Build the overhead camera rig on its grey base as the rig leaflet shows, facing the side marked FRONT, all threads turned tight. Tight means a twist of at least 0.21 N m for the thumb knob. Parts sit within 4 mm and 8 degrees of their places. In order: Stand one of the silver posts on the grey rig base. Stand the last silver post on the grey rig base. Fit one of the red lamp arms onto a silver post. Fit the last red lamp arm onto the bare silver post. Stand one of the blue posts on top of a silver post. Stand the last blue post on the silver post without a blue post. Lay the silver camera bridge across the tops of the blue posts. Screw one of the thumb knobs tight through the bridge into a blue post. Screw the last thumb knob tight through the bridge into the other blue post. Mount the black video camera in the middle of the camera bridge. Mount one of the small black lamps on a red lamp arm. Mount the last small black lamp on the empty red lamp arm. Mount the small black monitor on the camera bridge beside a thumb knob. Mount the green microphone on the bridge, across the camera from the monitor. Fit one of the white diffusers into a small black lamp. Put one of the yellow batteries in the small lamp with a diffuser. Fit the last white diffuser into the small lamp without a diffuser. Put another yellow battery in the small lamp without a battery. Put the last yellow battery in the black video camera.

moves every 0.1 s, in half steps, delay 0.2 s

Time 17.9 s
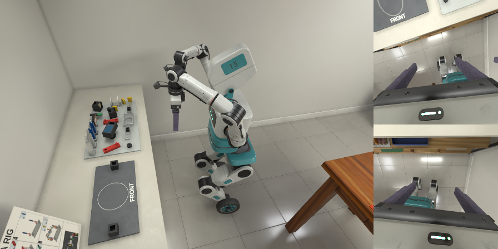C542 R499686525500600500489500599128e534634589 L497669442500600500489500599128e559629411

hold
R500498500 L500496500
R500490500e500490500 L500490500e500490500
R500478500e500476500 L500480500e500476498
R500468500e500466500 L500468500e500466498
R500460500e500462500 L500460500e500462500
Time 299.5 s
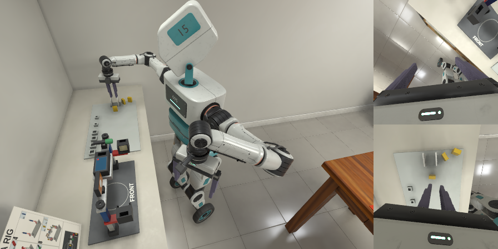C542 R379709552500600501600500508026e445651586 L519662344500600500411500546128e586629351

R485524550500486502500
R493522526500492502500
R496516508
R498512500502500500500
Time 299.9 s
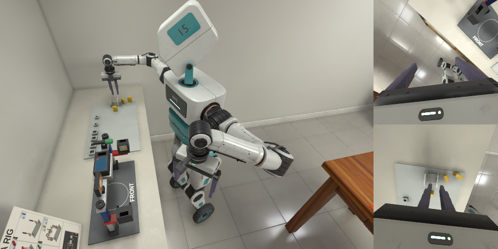C542 R375716570501600500597500525026e448653587 L519662344500600500411500546128e586629351

R498508498
R500504500
R500502500
R500502500
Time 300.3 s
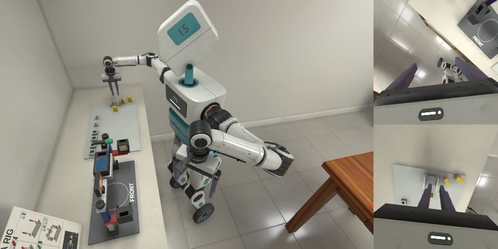C542 R375719571500600500597500526026e448653587 L519662344500600500411500546128e586629351

hold
hold
hold
R504514500
R508528502
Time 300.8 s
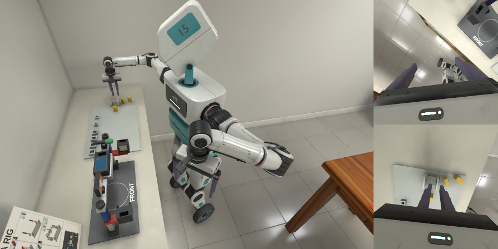C542 R375720571500600500597500526026e448653587 L519662344500600500411500546128e586629351

R506536502
R502536502
R500530500
R500524500
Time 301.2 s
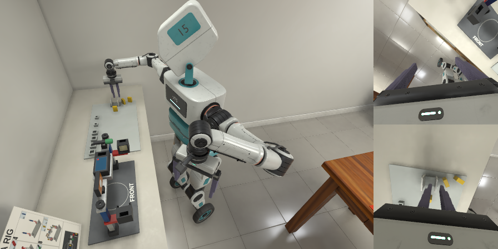C542 R376725571500600500597500526026e449653587 L519662344500600500411500546128e586629351

hold
hold
R500500500
R500500500500500500474
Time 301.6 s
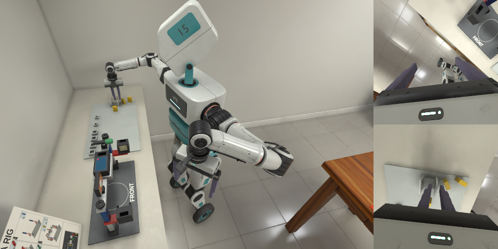C542 R376730571500600500597500526026e448653587 L519662344500600500411500546128e586629351

hold
hold
hold
hold
hold
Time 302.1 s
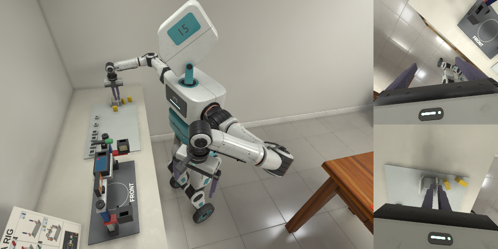C542 R376730571500600500597500526005e448653587 L519662344500600500411500546128e586629351

hold
hold
R500478500
R500452500e508510502
R500426498
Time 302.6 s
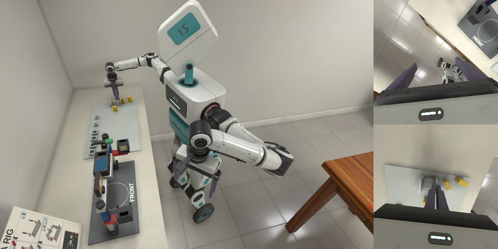C542 R376730571500600500597500526005e448653587 L519662344500600500411500546128e586629351

R500412492
R500408478500498500500
R497408460500494500500
R496414432500488498500
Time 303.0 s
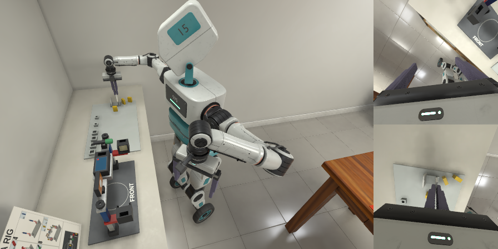C542 R376715570500600500597500526005e449654587 L519662344500600500411500546128e586629351

R496420408502484498500
R494426396502484500500
R494430392500484500500
R494430392498482498500
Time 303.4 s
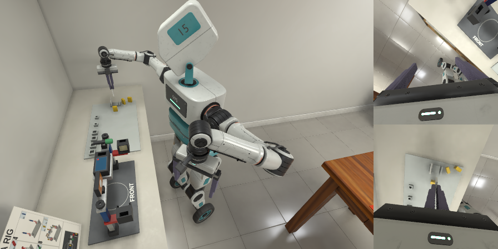C542 R375696556500600501594500534005e442649584 L519662344500600500411500546128e586629351

R494430392500482500500
R494432392500484500500e451442445
R494432392500484500500e453438437
R494428392500482500500
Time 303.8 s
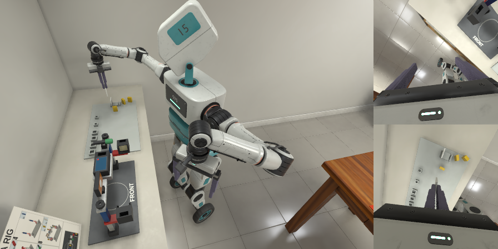C542 R374680532500600501589500546005e430639574 L519662344500600500411500546128e586628351

R494432392500482500500
R494432390498482502500e468436419
R494434390498482502500e482420412
R494432392500484502500e496414404
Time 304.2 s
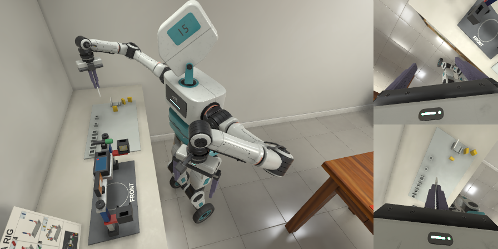C542 R372664508500600502582499557005e419626558 L519662344500600500411500546128e585629351

R494430394500484502500e500428396
R494434398500484502500e504442394
R494444410500486502500e508456396
R495458434498490502500
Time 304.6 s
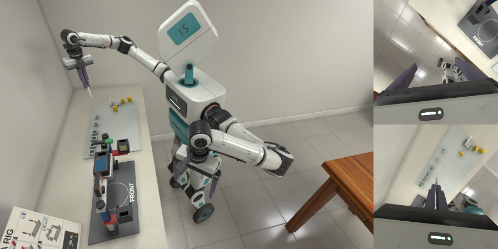C542 R371649484499600502574499567005e417608536 L519662344500600500411500546128e586629351

R497474458498492502500
R498488480
hold
R500500500500500500500
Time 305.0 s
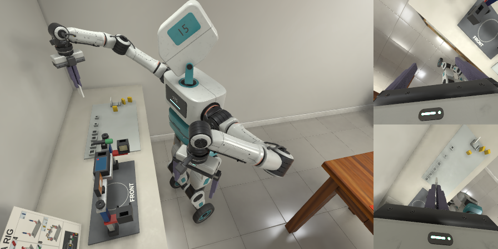C542 R370639468498600502568500574005e418602518 L519662344500600500411500546128e586629351

hold
hold
B500500505
B500500514
B499500523
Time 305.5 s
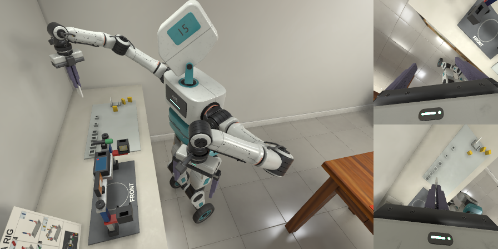C542 R370639468498600501567500574005e419602517 L519662344500600500411500546128e586629351

B499500532
R502498498 L502500500 B499500541
L502500500 B499500549
R500500498 B498500556
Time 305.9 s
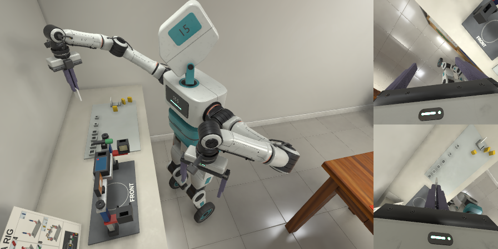C542 R371639458498600501562500578005e416602510 L528662344500600500408500540128e594629355

R500500498 L502500500 B498500562
L502500500 B498500567
B498500572
B498500576
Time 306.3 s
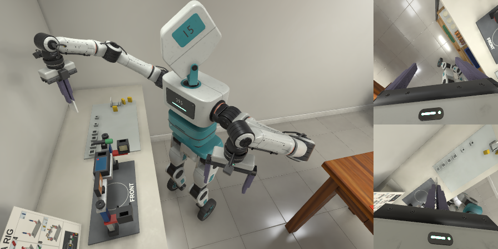C542 R377639431498600501548500588005e413602490 L551662347500600500403500524128e614629369

B498500578
B498499578
B498499578
R500500500 B498500577
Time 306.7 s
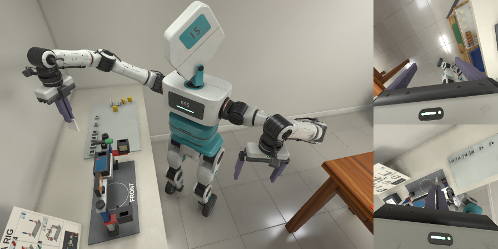C542 R392639398498600501527500596005e413602464 L580662356500600500400500501128e637629392

B498500575
B498500572
B499500567
B499500561
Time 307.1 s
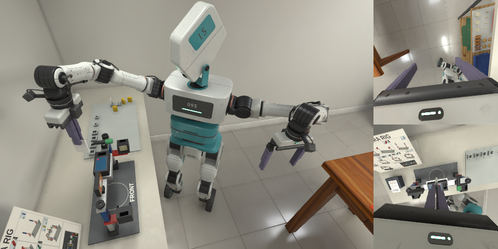C542 R414639369497600500503500600005e419602438 L608662373500600500403500477128e654629422

B499500554
R499500501 B499500547
B499500539
B499500531
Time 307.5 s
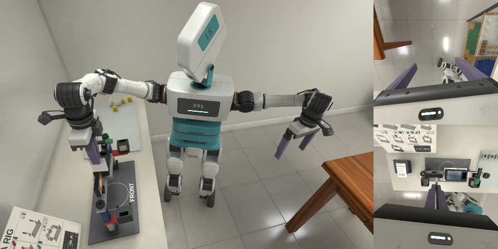C542 R437639350497600500484500599005e429602418 L626662391500600500409500459128e662629447

R497500500 B499500522
L499500498 B499500512
R497500502
hold
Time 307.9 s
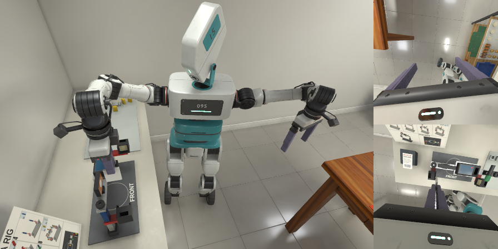C542 R450639342497600499474500597005e435602409 L634662402500600500413500450128e664629461

hold
hold
L500500500
hold
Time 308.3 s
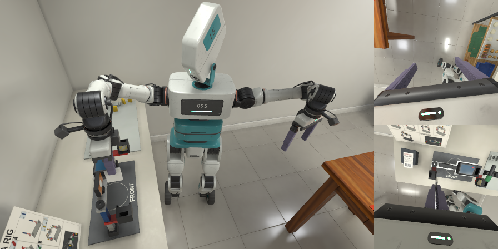C542 R451639342498600499474500596005e435602409 L634662402500600500414500450128e664629462

hold
R500516500
R499534498
R499562498
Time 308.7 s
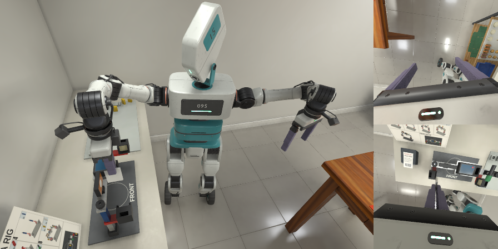C542 R451639342498600499473500596005e435602409 L635662402500600500414500450128e664629462

R499586498
R500602500
R500604500
R500588500
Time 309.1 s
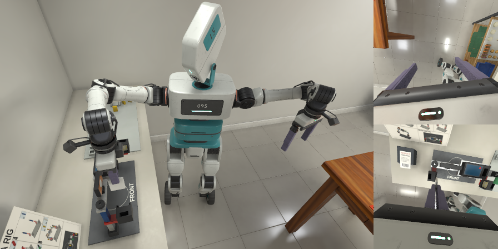C542 R451655341497600499473500596005e428607410 L635662402500600500414500450128e664629462

R498566501e484518501
R498544501
R501526502
R500516500
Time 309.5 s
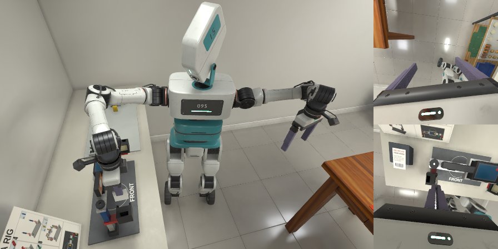C542 R451673342497600499473500596005e422614410 L635662402500600500414500450128e664629462

R500510500
R500506500
hold
hold
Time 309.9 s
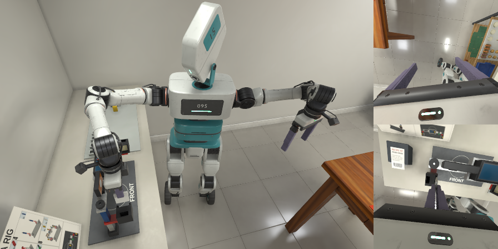C542 R451676342498600499473500596005e421615410 L635662402500600500414500450128e664629462

R500500500
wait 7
R499514498
R498526497502500499500
R496524498
R499516498
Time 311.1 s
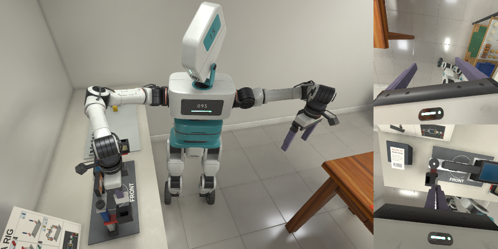C542 R451677341498600499473500596005e421616410 L635662402500600500414500450128e664629462

R500514500
R500514500
R500514500
R500512500
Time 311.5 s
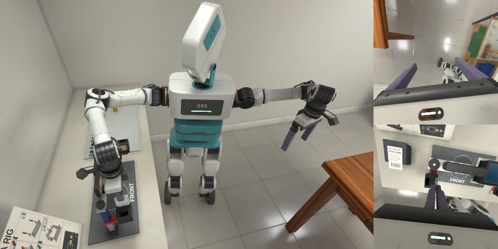C542 R450682341498600500473500596005e420618409 L635662402500600500414500450128e664629462

R500508500
hold
hold
hold
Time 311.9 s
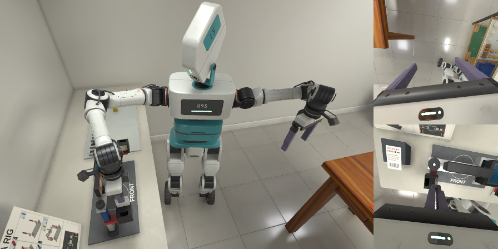C542 R450684341498600500473500596005e420619409 L635662402500600500414500450128e664629462

R500516500
R500532500
R498540501
R497540499
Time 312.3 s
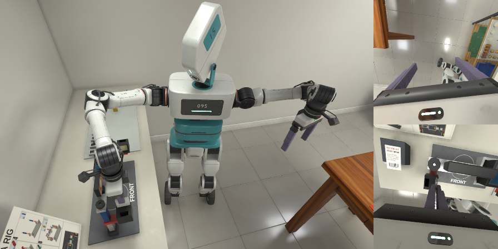C542 R450687341498600500473500596005e419620409 L635662402500600500414500450128e664629462

R497534499
R500522500
R500512500
hold
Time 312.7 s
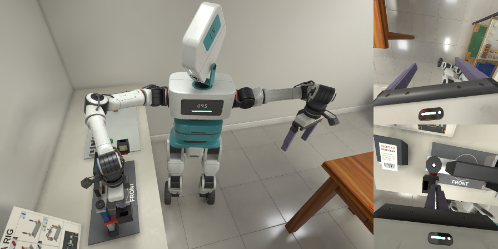C542 R450695341498600500473500596005e418623409 L635662402500600500414500450128e664629462

hold
hold
hold
R500502500500500500513
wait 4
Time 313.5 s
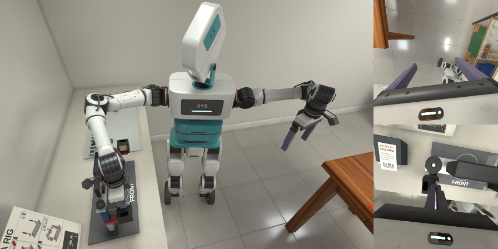C542 R450696341498600500473500596012e418624409 L635662402500600500414500450128e664629462

R500498500
R501486502
R502468503
R508460519500500500516e496480512
R518468541e485478524
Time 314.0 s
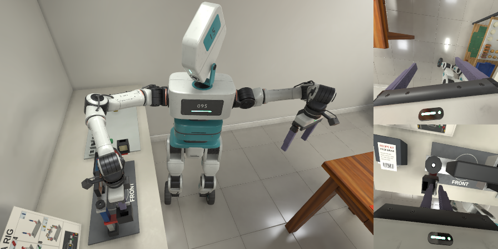C542 R450695341498600500473500596018e418623409 L635662402500600500414500450128e664629462

R526484569e473484535
R536502594
R540512605
R539514603
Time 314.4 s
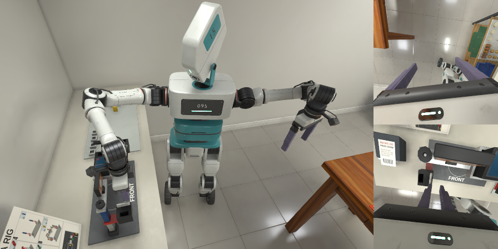C542 R454688350498600499473500596034e415619414 L635662402500600500414500450128e664629462

R534512585
R524510558
R514506532
R506502513e501494504
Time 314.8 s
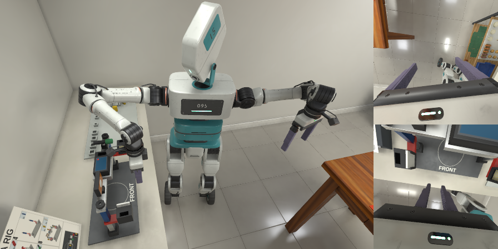C542 R462691372498600499473501596034e407620423 L635662402500600500414500450128e664629462

hold
hold
hold
B497500497
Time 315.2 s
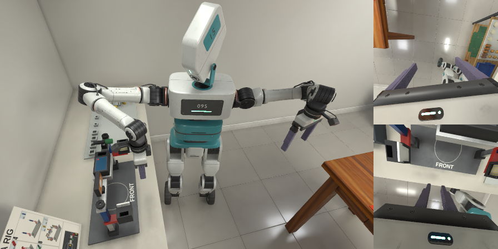C542 R464692376498600499473500596034e407620424 L635662402500600500414500450128e664629462

B490500488
B479501474
R498498504 B467501461
R496498505 L498498504 B457502450
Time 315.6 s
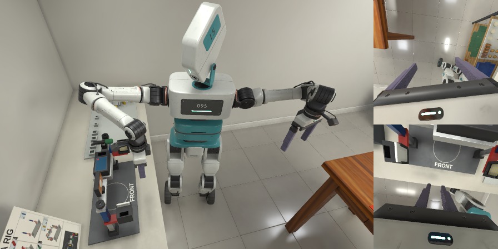C542 R462692378498600500475499597034e406620427 L633662402500600500413500451128e664629462

B449502441
R500500503 L500500500 B444503434
L500500500 B441504429
B439505427
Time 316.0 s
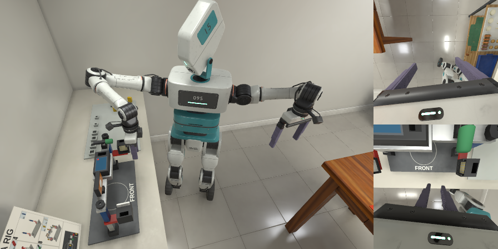C542 R449692408498600500490500599034e401620464 L621662405500600500407500464128e661628460

B439504428
B442504432
B448503437
B455503445
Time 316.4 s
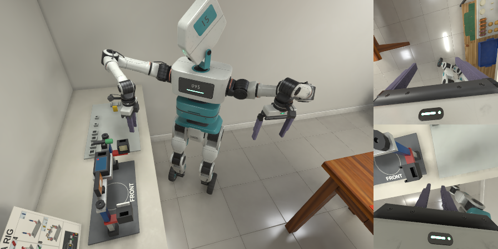C542 R437692454499600500512500599034e403620520 L605662413500600500401500486128e656628458

B463502455
B472501467
B483500480
R500500496 L501502498
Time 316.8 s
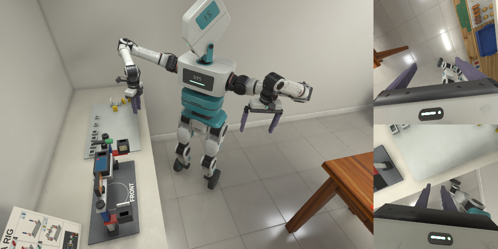C542 R436692491498600500529500596034e413620562 L594662422500600500400500503128e652628457

hold
R500502496
hold
L501498503
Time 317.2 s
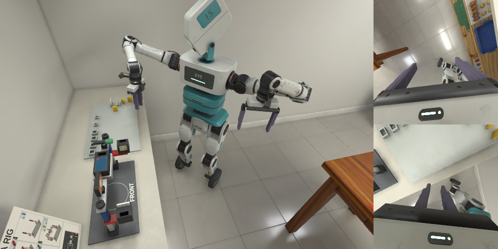C542 R436692498498600501532500595034e416620570 L592662424500600500400500507128e651629457

hold
hold
R487506510500496500500
R470514525500492500500
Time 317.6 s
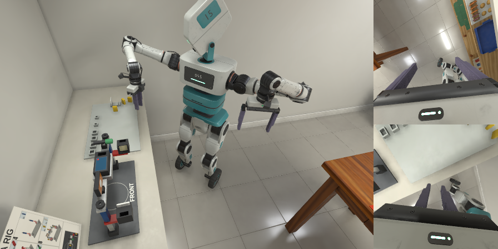C542 R436692498498600501532500595034e416620570 L593662424500600500400500507128e651629457

R449524544500488500500
R432534560498484499500
R417542574500482500500
R411544580500480500500
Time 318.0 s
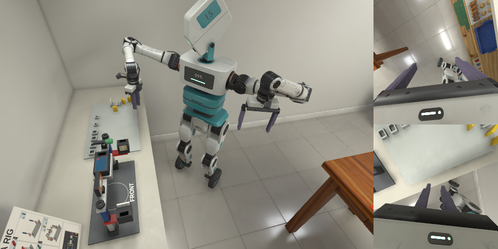C542 R430695503498600501527500596034e415625577 L593662424500600500400500507128e651629457

R409544579500480500500
R409544579502480501500
R406544580502480501500
R406544580502478501500
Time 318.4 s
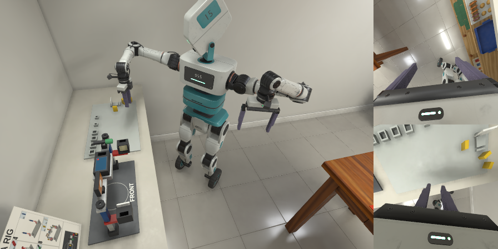C542 R411704520500600499512501599034e417638596 L593662424500600500400500507128e651629457

R406544580502478501500
R410542577501480503500
R420536569501482503500
R433532557501486503500
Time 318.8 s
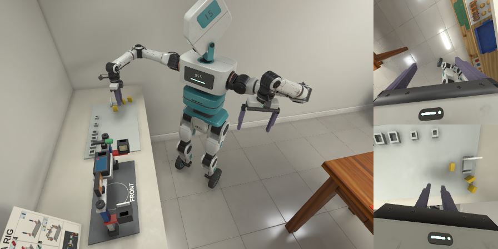C542 R391714538501600500496500600034e422647607 L593662424500600500400500507128e651629457

R455526535499490502500
R475522518
R489518506
R496512500502500501500
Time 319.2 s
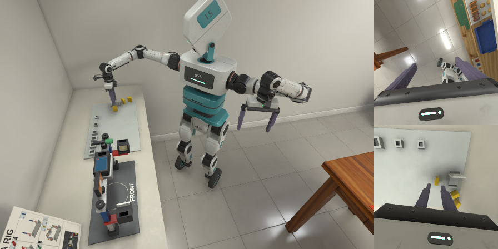C542 R376722551501600500484501599034e424648609 L593662424500600500400500507128e651629457

R499508497
hold
R500502500
R500502500
